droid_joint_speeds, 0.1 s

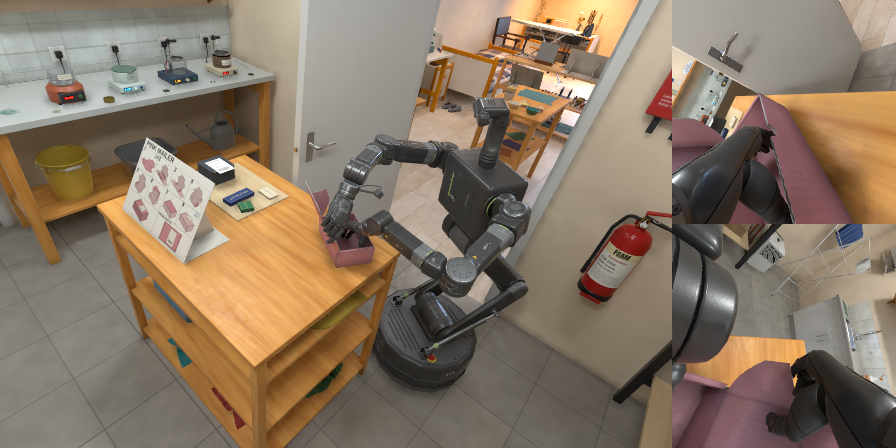R joints 106 -3 -88 48 89 -63 -28, 643 97 1018, 34 -24 -91, 31 94 -13, 30, tips 17 16 124, 15 78 125, 6 44 74, -10 40 66, -22 39 60. L joints 79 30 -77 96 82 -55 -33, 511 0 865, 27 -2 -96, -1 100 -3, 96, tips 15 12 122, 21 -101 125, 4 -106 125, -12 -107 122, -28 -103 103. Torso joints 232. Base. Camera 1000 1013 1807, -30 -74 -60, -95 30 11

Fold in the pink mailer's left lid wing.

[-0.20, 0.27, 0.34, 0.21, 0.29, 0.09, -0.79, 0.70, -0.013, -0.004, 0.000, 0.000, 0.000, 0.000, 0.000, 0.000, 0.000, 0.000, 0.000, 0.000, 0.000, 0.000, 0.000, 0.00, 0.00, 0.00, 0.00, 0.00, 0.00, 0.00, 0.11, 0.000, 0.000, 0.000, 0.000, 0.000, 0.000, 0.000, 0.000, 0.000, 0.000, 0.000, 0.000, 0.000, 0.000, 0.000, 0.000, 0.000, 0.000, 0.00]
